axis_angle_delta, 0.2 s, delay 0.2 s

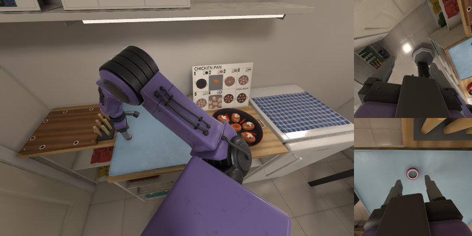R 550 -207 57, -1 0 -100, 83 -56 0, 61. L 493 320 405, 0 0 -100, 0 -100 0, 94. Base. Head -54 49. Camera 97 -63 612, 38 -54 -75, -81 -58 0

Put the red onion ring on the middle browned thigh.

right position: 0.1 0.1 -1.0; rotation: 0.35 -0.50 -0.80 0.6
left position: -0.1 -0.1 0.0
base: 0.0 0.0 0.0
